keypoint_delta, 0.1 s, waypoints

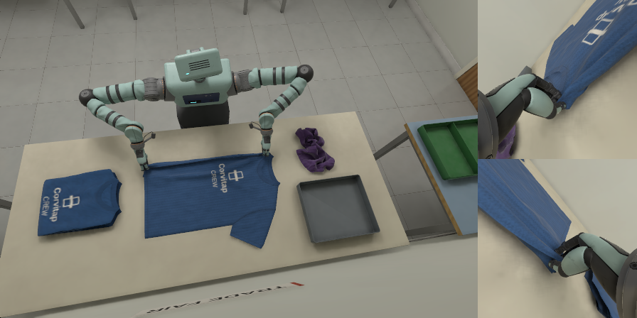R -405 1179 459, 2 99 -15, 15 -15 -98, 0, tips 15 37 102, 18 51 106, 2 49 105. L 212 1180 556, 2 99 -15, -16 15 98, 1, tips 14 -36 102, 18 -50 105, 4 -50 105. Base. Camera 1202, 6 92 40, 100 -6 0

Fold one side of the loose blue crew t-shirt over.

R499500502501500493499501501t502526485i498476488m501490495 L499500502502500492500501501t503474485i499522489m500511495 B500500500
